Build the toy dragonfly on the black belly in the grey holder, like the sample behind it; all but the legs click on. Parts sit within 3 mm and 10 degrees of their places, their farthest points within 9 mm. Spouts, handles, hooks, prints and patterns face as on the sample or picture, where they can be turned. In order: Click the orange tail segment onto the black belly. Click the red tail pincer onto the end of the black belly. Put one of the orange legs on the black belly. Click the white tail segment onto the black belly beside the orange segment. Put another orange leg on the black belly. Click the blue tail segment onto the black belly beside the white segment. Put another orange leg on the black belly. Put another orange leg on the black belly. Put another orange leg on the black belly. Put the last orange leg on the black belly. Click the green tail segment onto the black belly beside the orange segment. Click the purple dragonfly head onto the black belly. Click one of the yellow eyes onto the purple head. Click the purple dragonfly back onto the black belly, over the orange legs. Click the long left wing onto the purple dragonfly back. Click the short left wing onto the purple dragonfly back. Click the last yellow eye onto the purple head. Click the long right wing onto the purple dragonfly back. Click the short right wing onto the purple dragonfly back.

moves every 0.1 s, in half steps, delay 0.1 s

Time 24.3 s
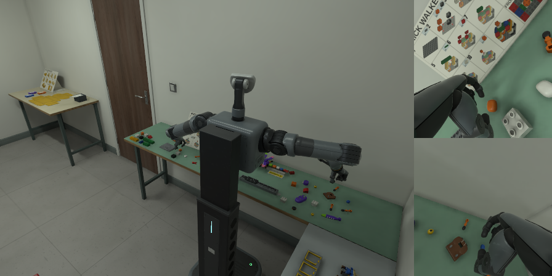C528 R697744563500600499589500546014t517526607i526567609m506544575r487541567e650646482 L434772724481597515438500422021t518480608i526427609m506456575r487460567e447687622

L500460506500492500500
L502486506500490500500
L506524504500492500500
L506530506500494500500
L504518504
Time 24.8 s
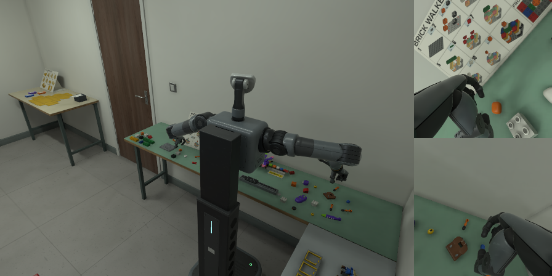C528 R697744563500600499589500546014t517526607i526567609m506544575r487541567e650646482 L435769725480597514443500418021t518480608i526428609m506456575r487460567e446686621

hold
hold
hold
L500500500
L500502502
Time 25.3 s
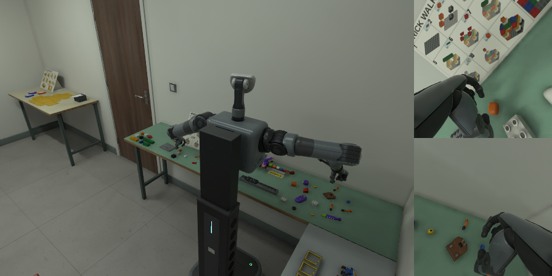C528 R697744563500600499589500546014t517526607i526567609m506544575r487541567e650646482 L435772725480597514444500417021t518480608i526428609m506456575r487460567e447687622

L498508500500494500500
L498514500500486500500
L498516500500484500500
L500516500500488502500
L500522500500494502500
